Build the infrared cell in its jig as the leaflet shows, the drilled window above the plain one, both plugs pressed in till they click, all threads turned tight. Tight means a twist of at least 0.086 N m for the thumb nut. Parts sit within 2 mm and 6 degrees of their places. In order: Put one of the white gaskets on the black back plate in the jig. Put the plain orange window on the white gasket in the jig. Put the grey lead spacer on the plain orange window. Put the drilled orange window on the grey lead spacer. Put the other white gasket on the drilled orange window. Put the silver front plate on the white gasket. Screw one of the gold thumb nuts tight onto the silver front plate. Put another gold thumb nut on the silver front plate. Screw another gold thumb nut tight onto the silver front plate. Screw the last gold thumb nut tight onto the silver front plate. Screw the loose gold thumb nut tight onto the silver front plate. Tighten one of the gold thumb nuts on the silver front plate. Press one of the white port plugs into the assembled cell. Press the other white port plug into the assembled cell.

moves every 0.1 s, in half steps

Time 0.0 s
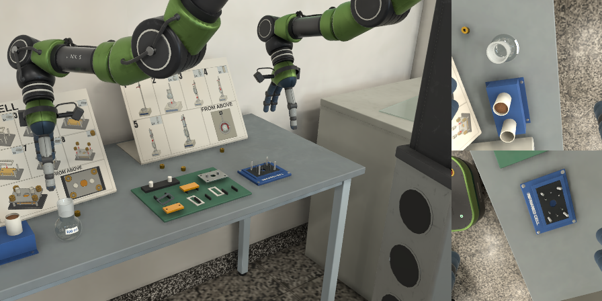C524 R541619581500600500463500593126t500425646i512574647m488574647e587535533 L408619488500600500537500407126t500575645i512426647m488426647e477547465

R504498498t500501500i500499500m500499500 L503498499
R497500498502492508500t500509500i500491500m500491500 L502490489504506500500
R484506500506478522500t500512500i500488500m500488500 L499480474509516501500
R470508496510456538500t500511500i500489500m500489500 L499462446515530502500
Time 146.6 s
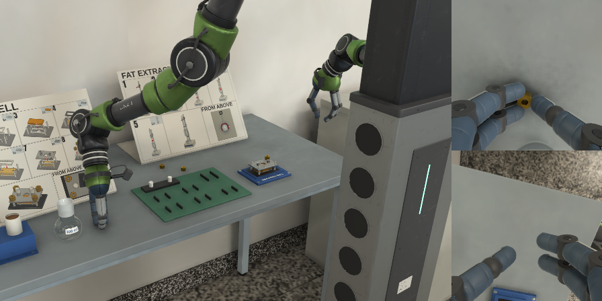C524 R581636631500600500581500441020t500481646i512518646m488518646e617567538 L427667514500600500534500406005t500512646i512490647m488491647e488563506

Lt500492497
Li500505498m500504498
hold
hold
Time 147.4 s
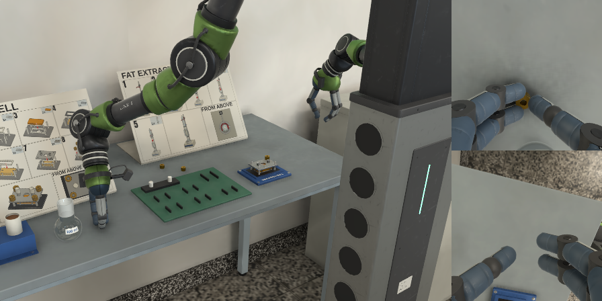C524 R581636631500600500581500441020t500481646i512518646m488518646e617567538 L427667514500600500534500406003t500510645i512490647m488490646e488563506

L503482499
L503478499
L504476500500498500500
L509480512500490500500
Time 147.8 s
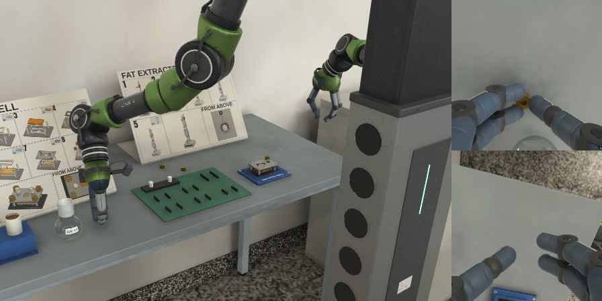C524 R581636631500600500581500441020t500481646i512518646m488518646e617567538 L427664514500600500534500406003t500510645i512490647m488490646e491564505

L517480526500476500500
L530478551500456500500
L542474569500434500500
L551474579501410498500
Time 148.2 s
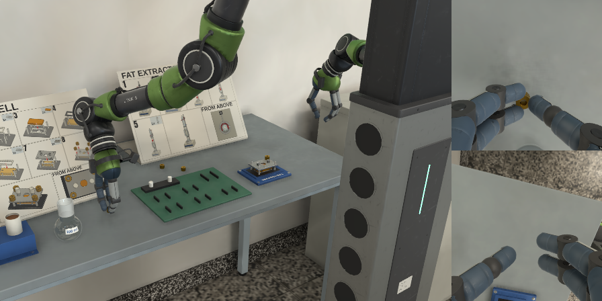C524 R581636631501600500581500441020t500481646i512518646m488518646e617567538 L432660523499600500559500420003t500510645i512490647m488490646e492564507

L552476577501390498500t500493497i500506498m500506498
L551484570501376498500t500492497i500507498m500507498
L549488562501370498500i500507497
L554492558501372498500
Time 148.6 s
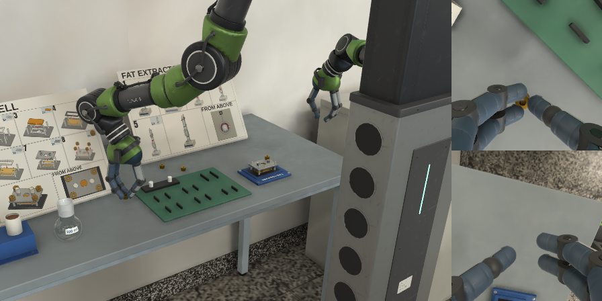C524 R581636631501600500581500441020t500481646i512518646m488518646e617567538 L440657535499600499598501479001t500509645i512493646m488490647e494565507

L564492557503382499500m500508497
L581492560503400499500t500493497i500502499
L599490564503420499500t500498499i500501500m500504498
L613488565503438499500t500499499i500502500
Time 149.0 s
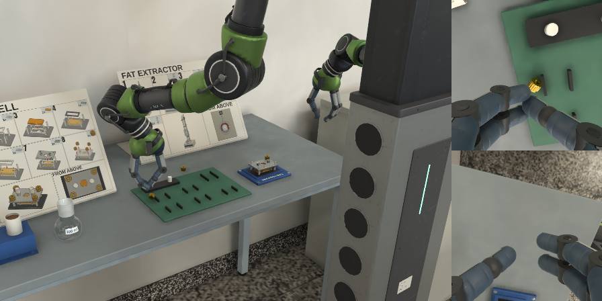C524 R581636631501600500581500441020t500481646i512518646m488518646e617567538 L452656544499600499595501530000t500504643i512495645m488495645e506568502

L617488565503448499500t500498499m500502499
L618490563503452499500t500497499i500503499m500503499
L618490563503454499500t500496499i500503499
L619490562503454499500
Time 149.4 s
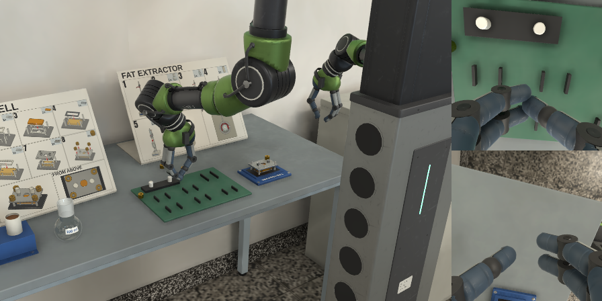C524 R581636631500600500581500441020t500481646i512518646m488518646e617567538 L474654557500600499580501560000t500504643i512495645m488496645e520569495

L618488563503454499500i500503499m500503499
L618488563503454499500t500502501i500499501m500500501
L620488564504454500500
L618490563504454500500t500501500
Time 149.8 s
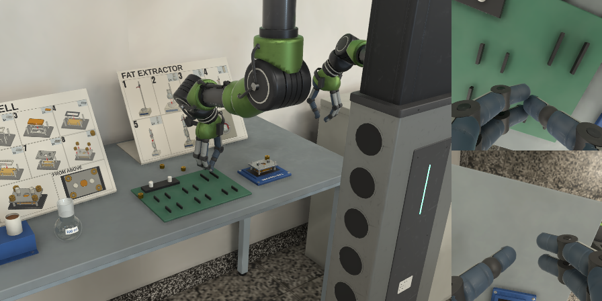C524 R581636631500600500581500441020t500481646i512518646m488518646e617567538 L494652568500600499561501579000t500506644i512495646m488495646e527569486

L618490563504454500500t500498499i500502499m500502499
L601490553503462499500t500495498i500504498m500504498
L564492533503476499500t500494498i500505498m500505498
L529496515t500499500i500501500m500501500
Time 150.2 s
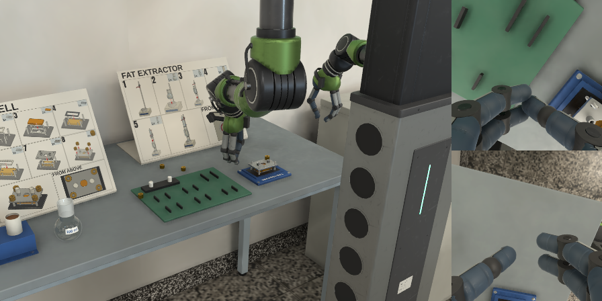C524 R581636631500600500581500441020t500481646i512518646m488518646e617567538 L509651576500600499545501590000t500504644i512496645m488496646e525568482

Lt500501501m500499500
Lm500501500
hold
L493498496500502500500m500501500
L475498487500506500500t500504500i500496500m500496500
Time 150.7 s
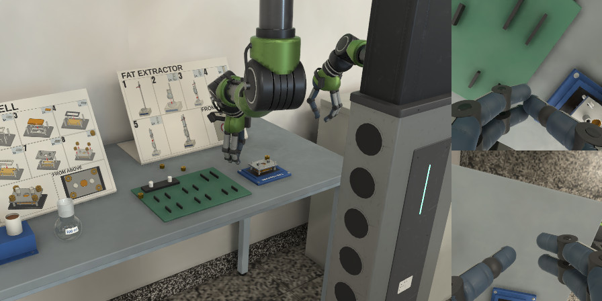C524 R581636631500600500581500441020t500481646i512518646m488518646e617567538 L510651576500600500544500590000t500505644i512495646m488495646e525568482

L448498478500512500500t500510501i500490501m500490500
L417500464500514500500t500513501i500487501m500487500
L392500454500516500500
L377500448500516500500
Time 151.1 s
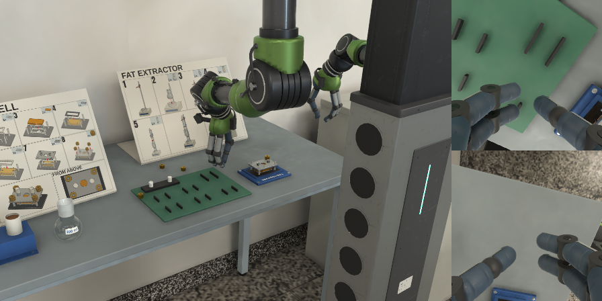C524 R581636631500600500581500441020t500481646i512518646m488518646e617567538 L500651572500600500550500587013t500515645i512486647m488486646e527568484

L374498446500516500500
L372498445499516502500
L371498447499516502500
L372500445499516502500
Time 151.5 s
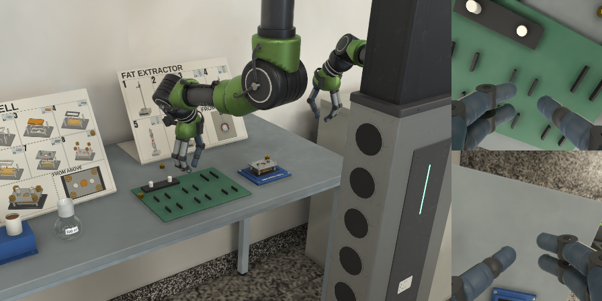C524 R581636631500600500581500441020t500481646i512518646m488518646e617567538 L476651562500600501559499581020t500519645i512482647m488482646e525569491

L371500447499516502500
L372506445499518502500
L381514450497518501500
L410528460497516501500
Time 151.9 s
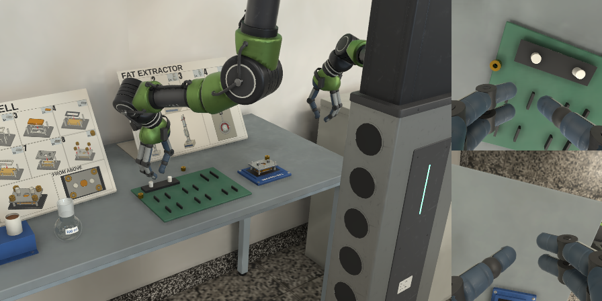C524 R581636631500600500581500441020t500481646i512518646m488518646e617567538 L456651555500600501565499576020t500519645i512482647m488482646e513569499

L441534474497514501500
L471526485
L490512494
L499502497
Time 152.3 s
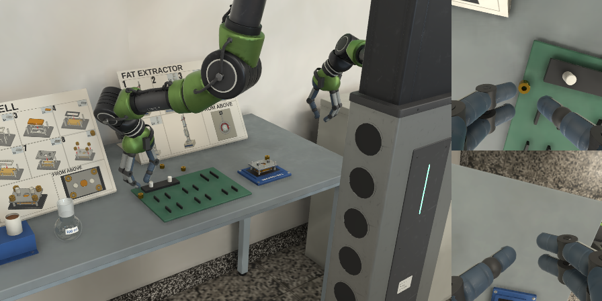C524 R581636631500600500581500441020t500481646i512518646m488518646e617567538 L446657550500600500571500570020t500519645i512482647m488482646e505568503

hold
hold
L503514499t500498500i500502500m500501500
L503530499t500498499i500502499
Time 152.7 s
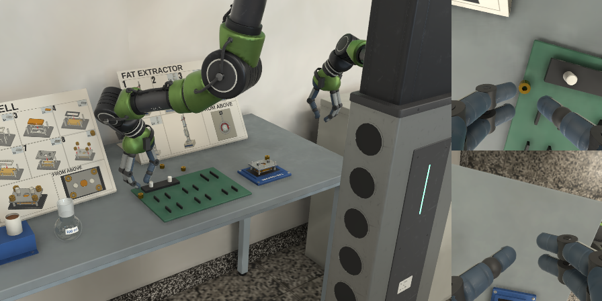C524 R581636631500600500581500441020t500481646i512518646m488518646e617567538 L446657550500600500571500570019t500519645i512482647m488482646e505567503

L503538499t500494498i500505498m500504499
L503534499t500499500i500501500m500501500
L501528498t500497499i500503499m500502499
L501522498t500500501i500501501m500502501
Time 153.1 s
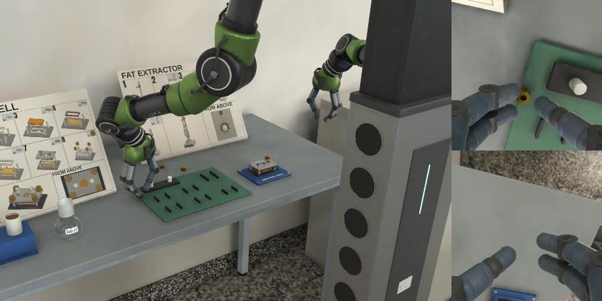C524 R581636631500600500581500441020t500481646i512518646m488518646e617567538 L446664550500600500571500570014t500515645i512485646m488484646e502567504

L501514498t500497501i500504501m500503501
Li500503501m500503501
Lt500496500i500505500m500505500
Lt500495500i500506500m500506500
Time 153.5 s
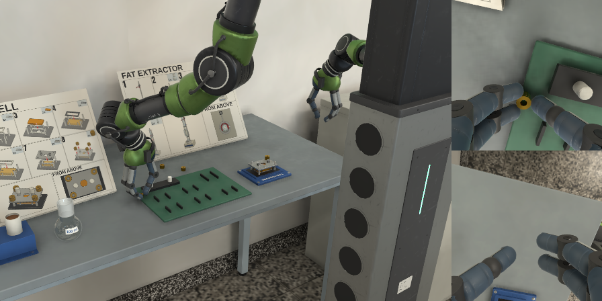C524 R581636631500600500581500441020t500481646i512518646m488518646e617567538 L446666550500600500571500570007t500513646i512489647m488488647e501567505

Lt500499500
Li500501499m500501499
Lt500496498i500503498m500503498
Lt500491496i500504497m500505497
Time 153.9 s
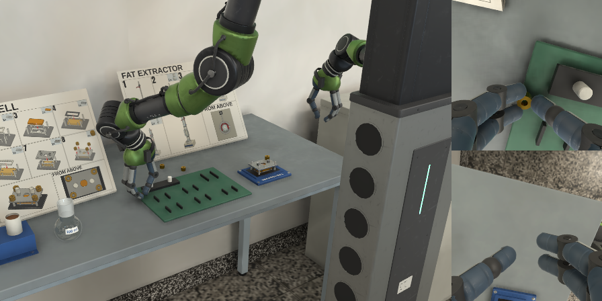C524 R581636631500600500581500441020t500481646i512518646m488518646e617567538 L446665550500600500571500570005t500512646i512491647m488489647e501567505

Lt500490496i500506498m500506498
Li500506498m500506498
hold
Lt500493497i500507497m500507497
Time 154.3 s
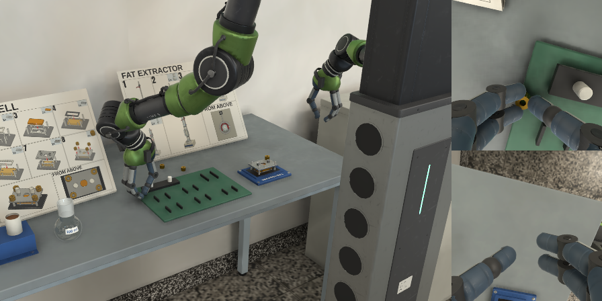C524 R581636631500600500581500441020t500481646i512518646m488518646e617567538 L446665550500600500571500570003t500510645i512490647m488490647e501567505

hold
hold
hold
hold
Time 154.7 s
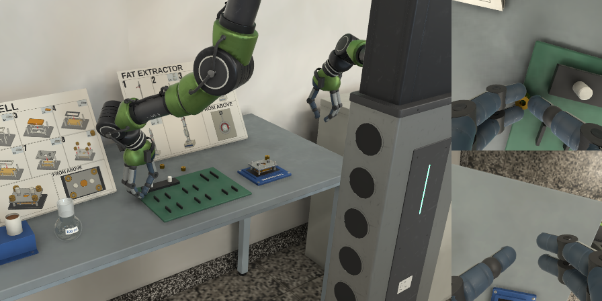C524 R581636631500600500581500441020t500481646i512518646m488518646e617567538 L446665550500600500571500570002t500510645i512491647m488491646e501567505

L503490499
L503484499
L503478499
L503474499
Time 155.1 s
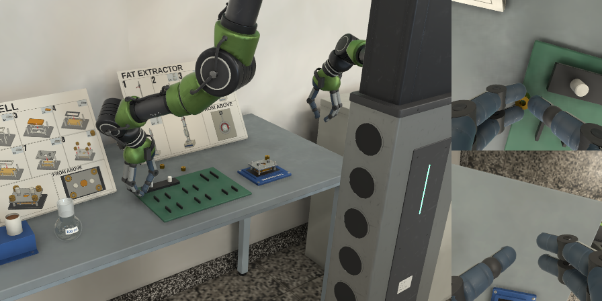C524 R581636631500600500581500441020t500481646i512518646m488518646e617567538 L446663550500600500571500570002t500510645i512491647m488491646e502567504

L506464501502494501500
L516452505502488501500
L539440516500482500500
L567434528500482500500m500505498
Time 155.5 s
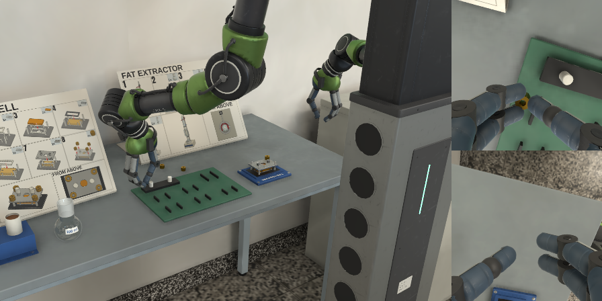C524 R581636631501600500581500441020t500481646i512518646m488518646e617567538 L448658551500600500568500573002t500510645i512491647m488491646e508568501

L593450539500480500500
L610470547500480500500
L617490549500480500500
L619496550501480498500
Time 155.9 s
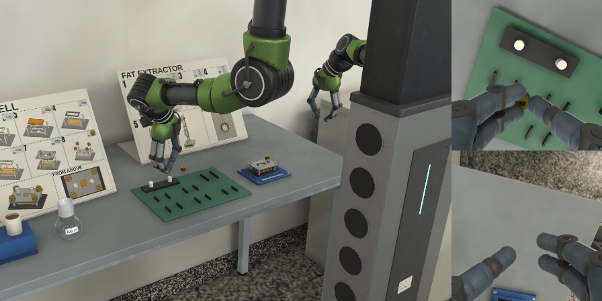C524 R581636631500600500581500441020t500481646i512518646m488518646e617567538 L463650558499600499559501581002t500510645i512491647m488491646e521569494

L619500550503480499500
L619500550503480499500
L619500550503480499500
L619500550503480499500
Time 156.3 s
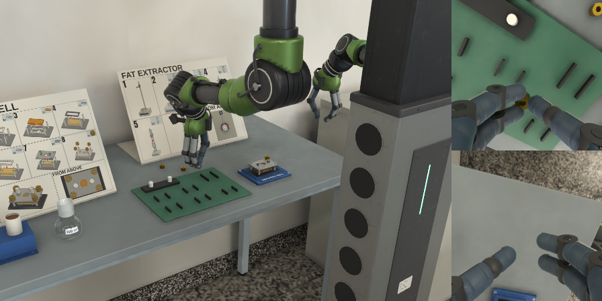C524 R581636631501600500581500441020t500481646i512518646m488518646e617567538 L483650567499600499549501587002t500510645i512491647m488491646e527569486

L619500550503480499500
L621500551503482499500
L620500553503482499500
L618500552501480498500
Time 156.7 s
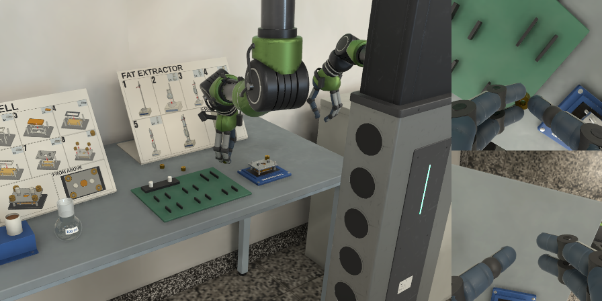C524 R581636631500600500581500441020t500481646i512518646m488518646e617567538 L504650576499600500538501592002t500510645i512491647m488491646e525568482

L616506551501480498500
L611512548501480498500t500494497i500508496
L591524538503480499500
L564532526503482499500
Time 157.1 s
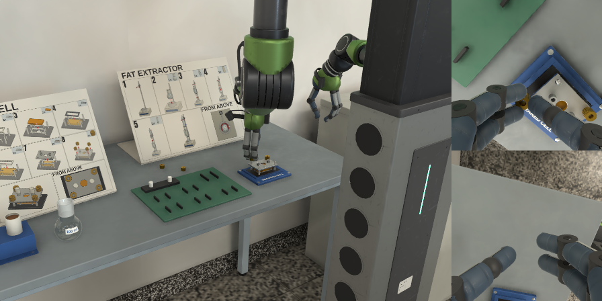C524 R581636631500600500581500441020t500481646i512518646m488518646e617567538 L525652585499600499526501597002t500510645i512491646m488491646e521569486

L534526513t500493497i500506498m500506498
L514514504501494498500t500494498i500505499m500505499
Lt500495499i500504499m500504499
hold
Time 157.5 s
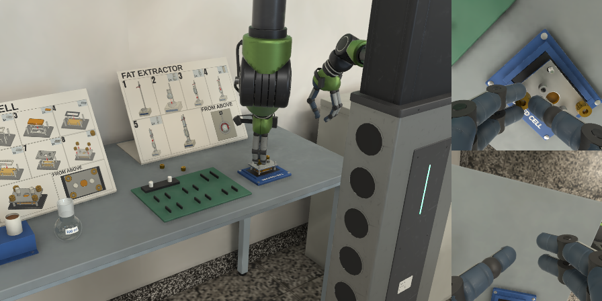C524 R581636631500600500581500441020t500481646i512518646m488518646e617567538 L529655587500600500521500598002t500510645i512491647m488491647e521569489

Lt500495498
hold
hold
hold
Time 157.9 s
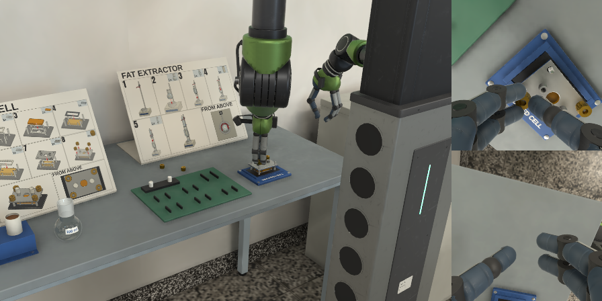C524 R581636631500600500581500441020t500481646i512518646m488518646e617567538 L529655587500600500520500598002t500510645i512491647m488491647e521569489

L498500499
hold
hold
L499498497
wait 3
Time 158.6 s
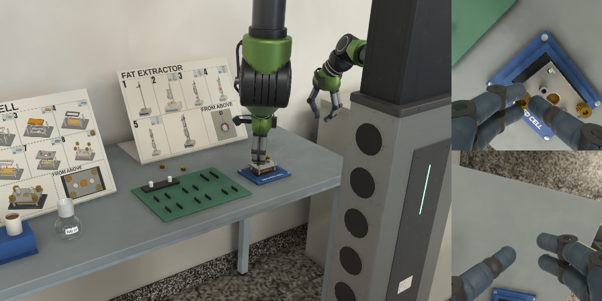C524 R581636631500600500581500441020t500481646i512518646m488518646e617567538 L529655587500600500520500598002t500510645i512491647m488491647e521569489

L501506498500498500500
L501514498
L500516500
L500512500
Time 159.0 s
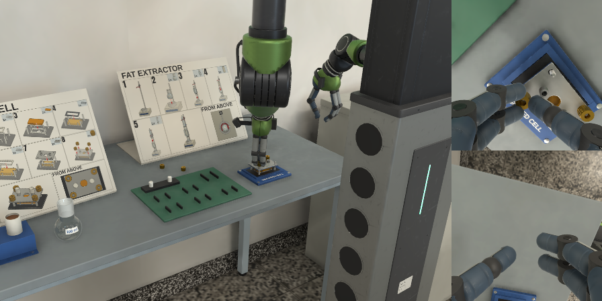C524 R581636631500600500581500441020t500481646i512518646m488518646e617567538 L529657587500600500520500598002t500510645i512491647m488491647e521569489

L501508498
L501504498500504500500
L502502497499528502500
L500500496499556502500
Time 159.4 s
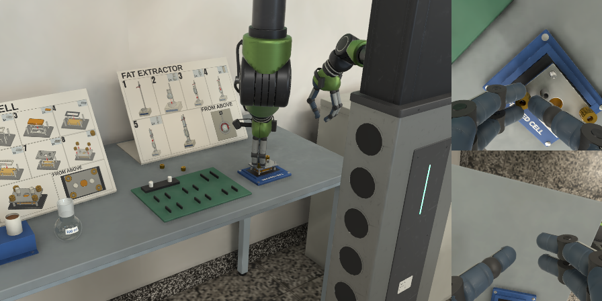C524 R581636631500600500581500441020t500481646i512518646m488518646e617567538 L529658587500600500524500597002t500510645i512491647m488491647e521569490

L502500497500578500500
L502498497501598498500i500506498
L504498498501616498500t500493497i500506497m500505497
L504498498501632498500i500507497
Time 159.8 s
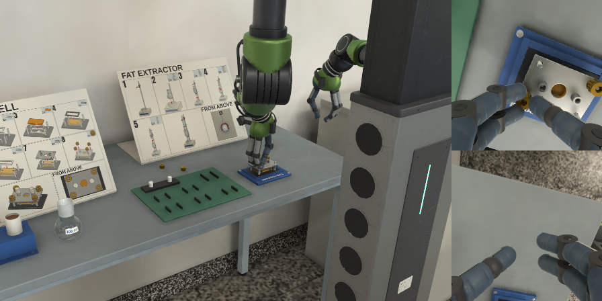C524 R581636631500600500581500441020t500481646i512518646m488518646e617567538 L529658586499600500570501571002t500510645i512491647m488491646e521569494

L502498497499640497500m500505498
L502498497498644499500
L500498496498644499500
L500498496498644499500
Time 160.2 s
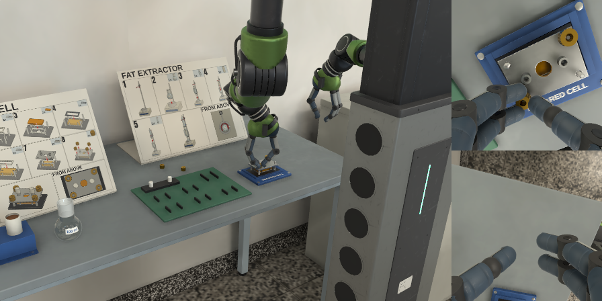C524 R581636631500600500581500441020t500481646i512518646m488518646e617567538 L529658586499600501600501507002t500510645i512491646m488491646e520568507

L499496495496644500500
L499496495496644500500
L498498496497646501500
L500498500497646501500
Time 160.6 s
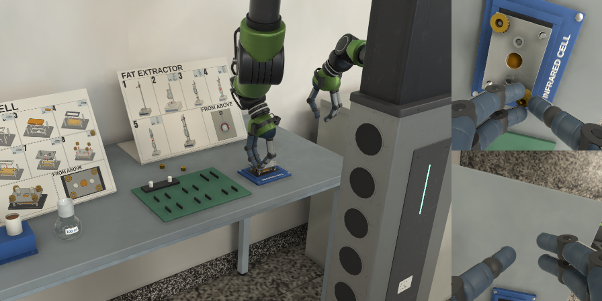C524 R581636631500600500581500441020t500481646i512518646m488518646e617567538 L529658585500600501563501422000t500509644i512490647m488494645e520566520

L498500499496646502500
L499498497498644503500
L497498498499644502500
L497498498499646502500
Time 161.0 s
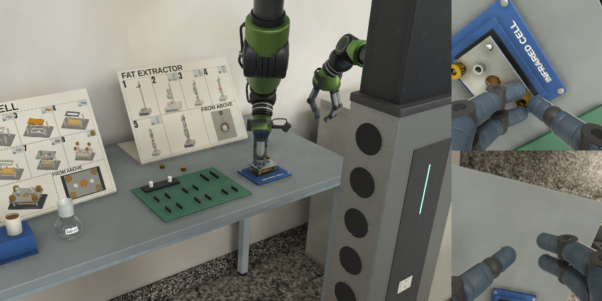C524 R581636631500600500581500441020t500481646i512518646m488518646e617567538 L529658585501600501493501400000t500509644i512490647m488494645e524564525

L497498498499646502500
L498498499500646504500
L498498499500646504500
L498498499501646503500i500509496
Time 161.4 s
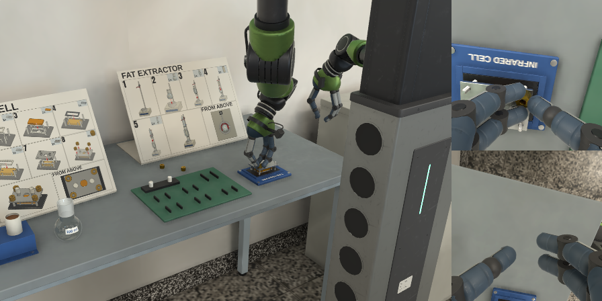C524 R581636631500600500581500441020t500481646i512518646m488518646e617567538 L528658586501600500420501440000t500509644i512490647m488494645e526566518

L498498499501646503500
L498500499501646503500
L498500499503646502500
L498498499502646501500
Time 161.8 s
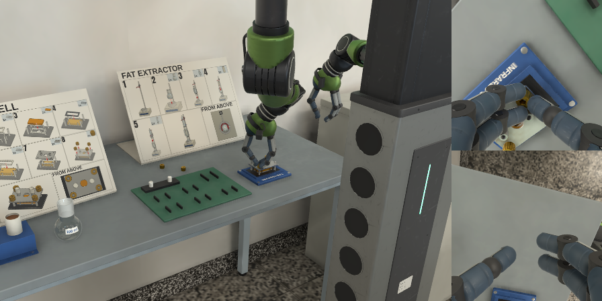C524 R581636631500600500581500441020t500481646i512518646m488518646e617567538 L528658586501600499405501532000t500509644i512490647m488494645e524569505

L500498500502646501500
L500498500503634502500
L501498498504618500500
L501498498504604500500
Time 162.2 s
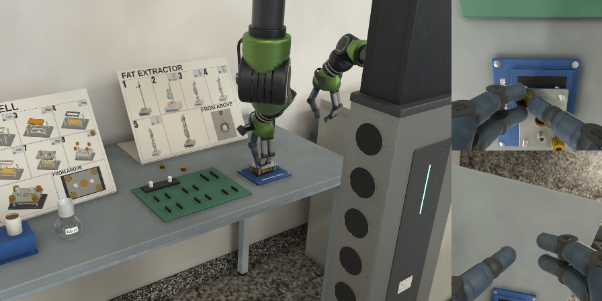C524 R581636631500600500581500441020t500481646i512518646m488518646e617567538 L529658586500600498457502590000t500510644i512490647m488495645e521569493

L500498500504580500500
L497498501504548500500m500501500
L497498501
hold
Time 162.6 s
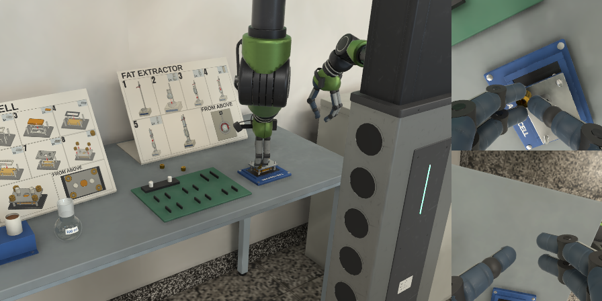C524 R581636631500600500581500441020t500481646i512518646m488518646e617567538 L529658587499600500492500600000t500510644i512491646m488494645e520569490

hold
hold
L498496499t500495498i500507497
L498492499t500498499i500502499m500501500
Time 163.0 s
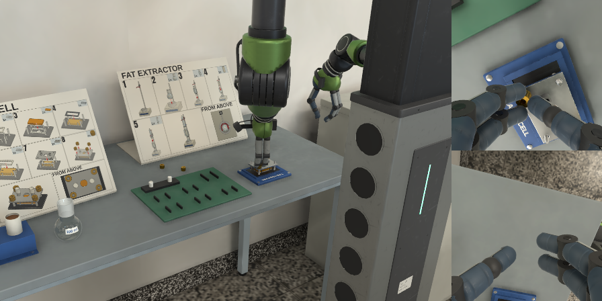C524 R581636631500600500581500441020t500481646i512518646m488518646e617567538 L529658587500600500492500600000t500510644i512490646m488494645e520569490

L498488499t500501500i500499500m500499500
L498484499500494500500t500502500i500498500m500498500
L499488497500468500500t500503500i500498500m500497500
L499492497500440500500i500497500m500495501
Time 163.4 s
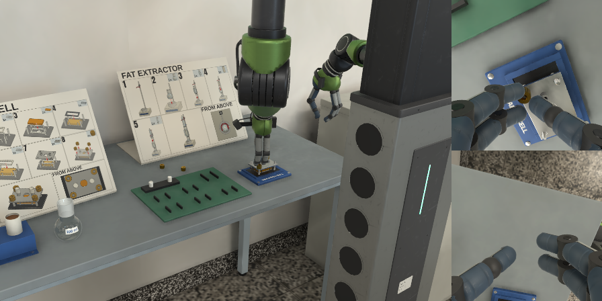C524 R581636631500600500581500441020t500481646i512518646m488518646e617567538 L528656587500600500487500599004t500511644i512489647m488493645e520569489

L498496499500416500500t500502501m500495501
L498498499502394501500t500502501m500496501
L498498499502376501500m500497501
L498498499502362501500
